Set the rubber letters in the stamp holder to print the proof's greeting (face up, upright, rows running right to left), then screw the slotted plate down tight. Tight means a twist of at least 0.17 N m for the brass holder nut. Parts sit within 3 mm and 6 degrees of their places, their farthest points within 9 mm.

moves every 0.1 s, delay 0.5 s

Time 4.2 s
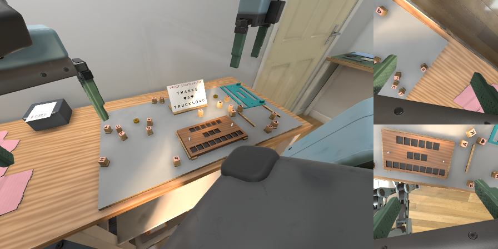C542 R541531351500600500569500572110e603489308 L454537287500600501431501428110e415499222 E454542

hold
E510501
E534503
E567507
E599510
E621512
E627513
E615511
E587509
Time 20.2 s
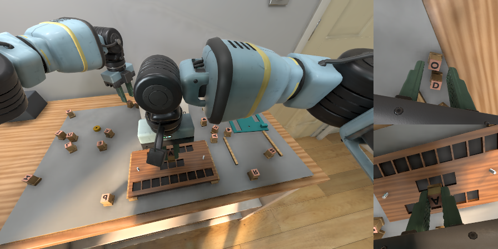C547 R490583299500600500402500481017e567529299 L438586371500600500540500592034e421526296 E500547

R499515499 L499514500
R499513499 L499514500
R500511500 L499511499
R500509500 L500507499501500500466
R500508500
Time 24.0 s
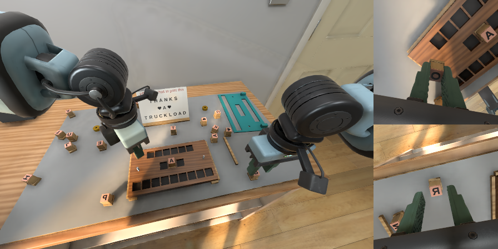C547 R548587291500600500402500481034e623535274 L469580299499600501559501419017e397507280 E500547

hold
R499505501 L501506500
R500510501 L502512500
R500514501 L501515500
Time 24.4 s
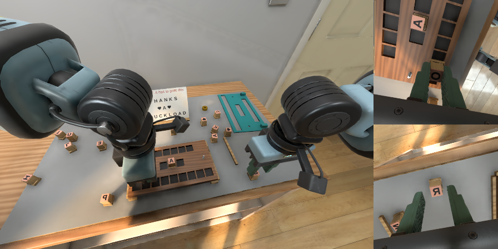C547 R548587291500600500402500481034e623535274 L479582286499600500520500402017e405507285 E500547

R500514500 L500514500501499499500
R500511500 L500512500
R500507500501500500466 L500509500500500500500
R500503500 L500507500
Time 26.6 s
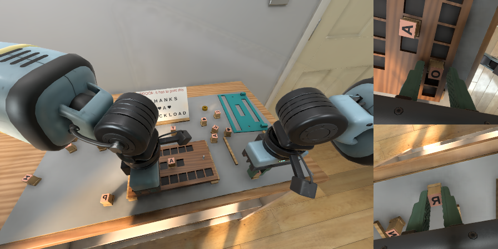C547 R548591291500600501402500482017e623537275 L480589286500600500519500402034e406511288 E500547

R478500501499551500500e481487514 L465500542500509500500
R478500500500552500500e480490514 L469500543501509500500
R478500500500553501500e482492512 L472500545500510500500
R478500501500554501500e479492512 L475500548500510501500
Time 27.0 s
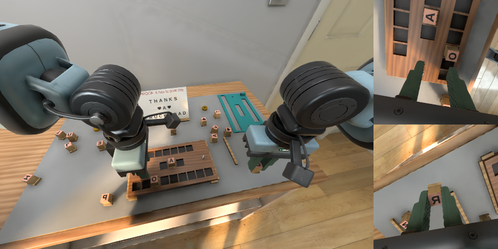C547 R544582291500600500401500514017e620532277 L472582293500600501513500401034e399509283 E500547

R478500501500555500500e478491512 L478501549500510501500
R477500500500555500500e479490511 L482500551501510500500
R477500500499555501500e478489509 L486500553501510500500
R478499500499555501500 L490499555501511500500
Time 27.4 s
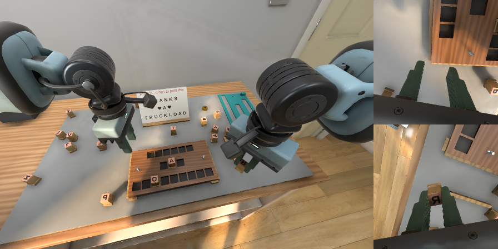C547 R535581292500600500438500578017e612528283 L458582311501600500500500400034e389515279 E500547

R478500500500555501500 L494499556501511500500e531507521
R479501500500551500500 L498500553501509500500e536506521
R481501500500545500500 L501501548501508500500
R484501500500540500500 L503503543501508500500
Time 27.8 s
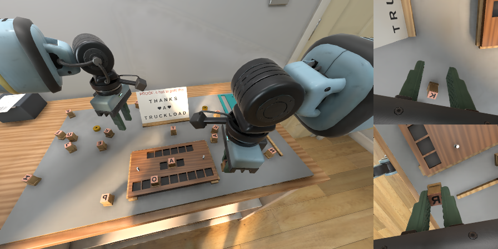C547 R525581292500600500513500599017e603523288 L449582332500600500485500401034e390518281 E500547

R486503501500534501500 L504506537501507501500
R490504501500526501500 L505509529501505501500
R495504500500514500500 L504509516
R498503500500505500500 L503508506
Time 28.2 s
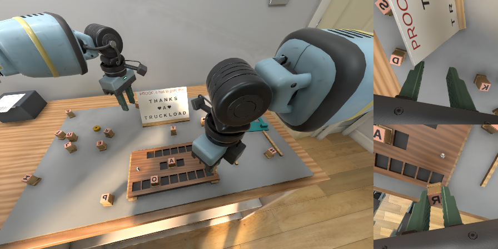C547 R517581292500600500573500568017e594519291 L446582353500600500473500404034e402522289 E500547

R499502499
hold
R500500500500500500500
hold
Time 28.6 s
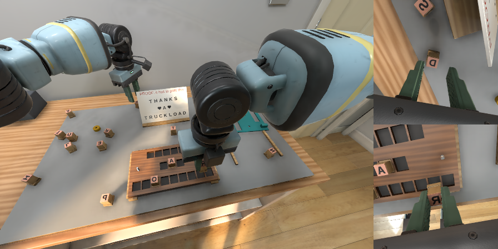C547 R511583292500600500598500522017e587517293 L447585369500600500463500407034e419528296 E500547

R500502500 L500501500
R500507500 L500506500
R500512500 L500511499500501500500
R500514500e498505502 L501514499
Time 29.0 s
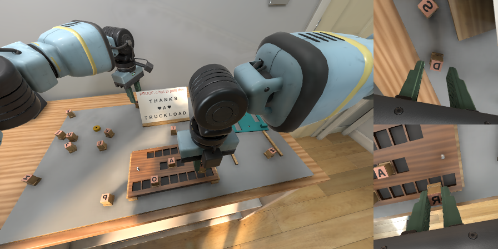C547 R510583292500600500598500520017e587518293 L447586370500600500463500407034e421529297 E500547

R500513500e499502501 L501513499
R500511500e499503501 L501510500
R500509499 L500507500500500500466
R500507500
R500507500
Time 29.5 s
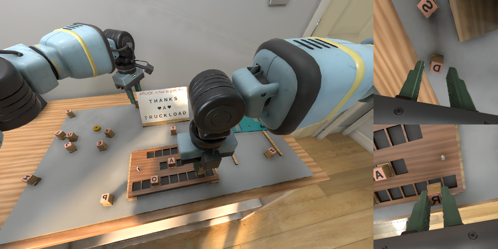C547 R510586292500600500598500520017e586519294 L447588370500600501463500407034e421530297 E500547

R500504500 L499501500
hold
hold
hold
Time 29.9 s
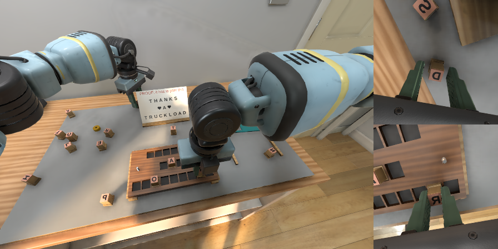C547 R510590292500600500598500520017e586521294 L448593370500600501463500407034e421532297 E500547

hold
R500501500500500500517
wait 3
R500499500 L500499500
R500493500 L500492500
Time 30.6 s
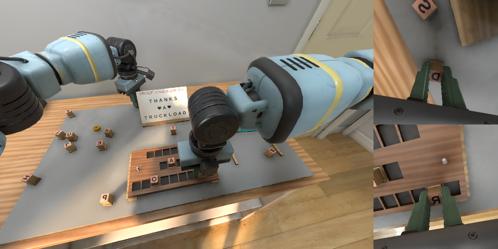C547 R510592292500600500598500520017e586521295 L447593370500600501462501407017e420533297 E500547

R500485501 L500482499
R499479503500497500500 L500473496500497500500
R497478507500493500500 L500471490500492500500
R492485515500484500500 L500480477500484500500
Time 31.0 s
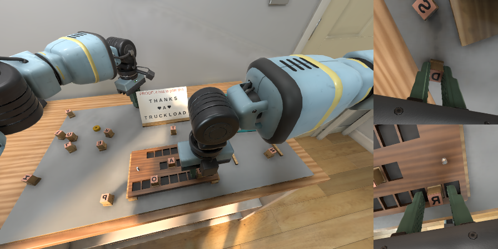C547 R510592292500600501598500520034e586522295 L447593370500600501462500407017e420533297 E500547

R488492522500477500500 L500489466500477500500
R484497527500471500500e484505505 L500495458500472499500e460480481
R482499531500467500500e480506506 L502497452499467499500e464477478
R482500534500464500500e478509507 L503500447499464500500e468480478
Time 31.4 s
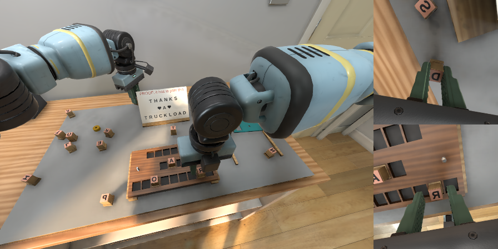C547 R510587292500600501598500521034e586519294 L447586369499600500464500407017e420529297 E500547

R481500536501461500500e477510506 L506501445499462500500e472484479
R480500537501460500500e474513506 L508501444500460500500e475485479
R480501537501460500500e472516506 L510501443500460500500e482486482
R480502537501460500500 L513500444500460500500e486485483
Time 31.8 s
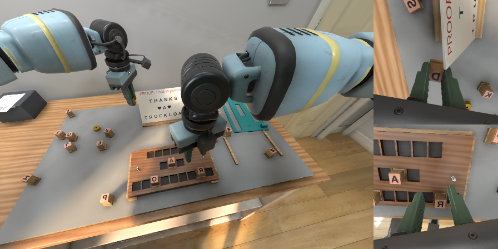C547 R505582301500600500586500550034e582520295 L448580356500600501494501400017e406521291 E500547

R483504533501464500500e472515503 L515500445499459500500e492484486
R486506525501473500500 L517500445499459500500
R491509517500482501500 L519500446500460500500
R495509509500490501500 L522500447500461500500
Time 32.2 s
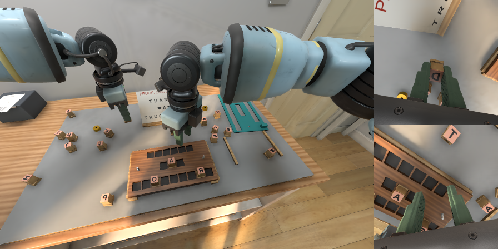C547 R497582316500600500547500588034e572524298 L450580333500600501548501412017e393513281 E500547

R499507503501496500500 L523501449500462500500e514479497
R500504500 L520503457499467500500e514488502
L516505468499475500500e509501508
R499500501 L510505482499485500500e505511511
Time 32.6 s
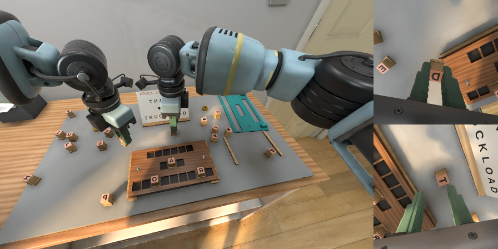C547 R490584330500600500498500600034e560531299 L456580309500600501589501454017e389507275 E500547

L504504494500494500500e500512508
L501503499
hold
hold
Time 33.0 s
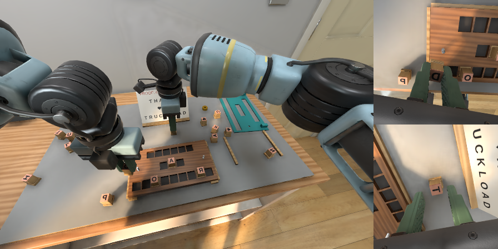C547 R489587332500600500488500599034e558533299 L465580288500600501600500506017e394500274 E500547

R500506500 L500505501
R500511500 L500511501e498512506
R500514500 L500514501e497517508
R500514500 L499514500e497516507
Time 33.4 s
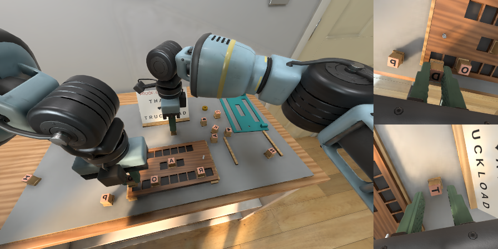C547 R489587332500600500489500599034e558533299 L468582283500600500598500519017e395504277 E500547

R500511500 L500511500
R500507500500500500466 L500509500
R500504500 L500508500
L500507500
